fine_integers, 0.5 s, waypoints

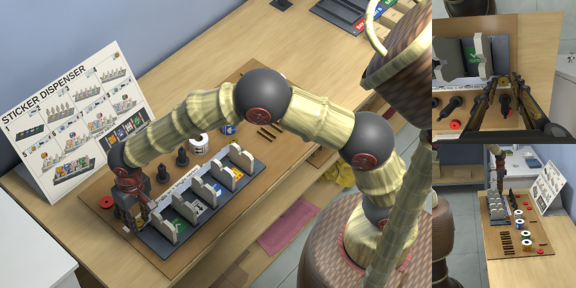R 586 274 73, 0 0 -100, 12 99 0, 34. Base. Camera -101 821 1492, 38 -49 -79, -80 -60 -1
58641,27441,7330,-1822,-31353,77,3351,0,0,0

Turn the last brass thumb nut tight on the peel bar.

58661,27382,7337,13775,-28258,12,3253,3,-4,-3
